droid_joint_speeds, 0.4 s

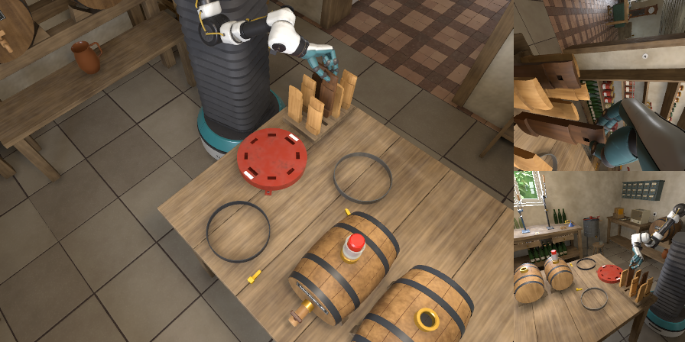R joints 21 20 99 45 -69 -83, 597 -282 1024, 68 -20 -71, 29 96 1, 8, tips 15 36 124, 23 59 125, 7 59 125, -10 41 58, -21 40 53. Torso joints 454. Base. Camera 874 -1169 1909, -30 43 -85, 87 50 -5

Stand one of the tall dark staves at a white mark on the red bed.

[0.20, 0.43, 0.28, 0.46, -0.26, 0.42, 1.00, 0.000, 0.000, 0.000, 0.000, 0.000, 0.000, 0.000, 0.000, 0.000, 0.000, 0.002, -0.003, -0.001, 0.002, -0.004, 0.000, 0.000, 0.000, 0.000]
